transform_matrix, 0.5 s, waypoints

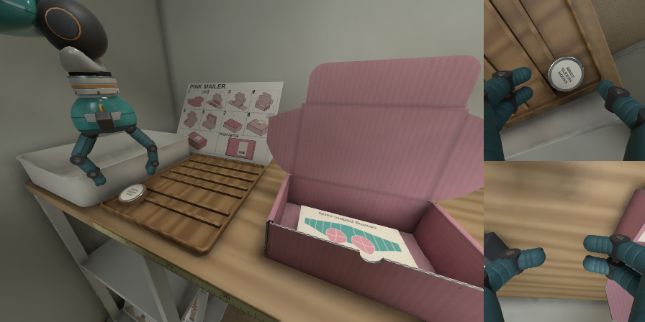R 391 -311 164, 24 5 -97, -17 98 1, 36, tips 0 -27 129, 12 26 131, -12 26 131. L 367 379 83, 3 1 -100, -85 53 -2, 70, tips 0 45 146, 12 -43 147, -12 -42 147. Base. Head 24 24. Camera 192 37 240, 84 37 -41, 41 -91 0
right matrix: -0.954 -0.174 0.244 0.391 -0.166 0.985 0.053 -0.311 -0.249 0.010 -0.968 0.164; gripper: 0.036; thumb: 0.000 -0.027 0.129; index: 0.012 0.026 0.131; middle: -0.012 0.026 0.131
left matrix: -0.527 -0.849 0.033 0.367 -0.849 0.528 0.015 0.379 -0.030 -0.020 -0.999 0.083; gripper: 0.070; thumb: 0.000 0.045 0.146; index: 0.012 -0.043 0.147; middle: -0.012 -0.042 0.147
base: 0.000 0.000 0.000
head: 0.419 0.418

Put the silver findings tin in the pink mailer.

right matrix: -0.954 -0.174 0.244 0.391 -0.166 0.985 0.052 -0.311 -0.249 0.010 -0.968 0.164
left matrix: -0.580 -0.810 0.091 0.371 -0.814 0.580 -0.027 0.389 -0.031 -0.090 -0.995 0.027; gripper: 0.069; thumb: 0.000 0.044 0.146; index: 0.012 -0.042 0.147; middle: -0.012 -0.043 0.147
head: 0.417 0.418
